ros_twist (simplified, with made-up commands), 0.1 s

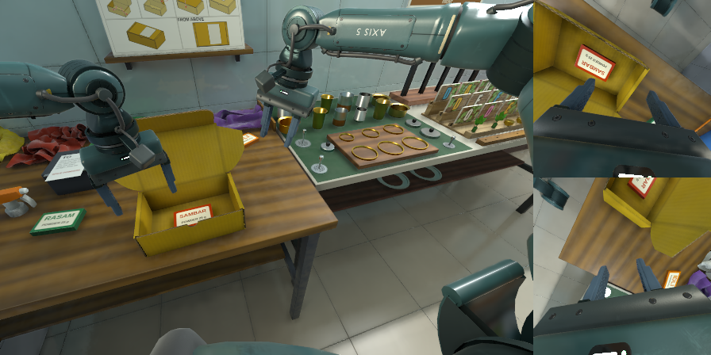R 530 -197 181, 8 18 -98, 69 70 19, 50. L 484 92 126, 1 0 -100, -29 96 0, 91. Base. Camera 110 -28 438, 72 -25 -64, -33 -95 0

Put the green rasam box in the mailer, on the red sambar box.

right_twist: {linear: {x: 0.000, y: 0.000, z: 0.000}, angular: {x: 0.00, y: 0.00, z: 0.00}}
right_gripper: {position: 0.050}
left_twist: {linear: {x: -0.031, y: 0.167, z: 0.001}, angular: {x: -0.03, y: -0.05, z: 0.71}}
left_gripper: {position: 0.074}
cmd_vel: {linear: {x: 0.000, y: 0.000}, angular: {z: 0.00}}
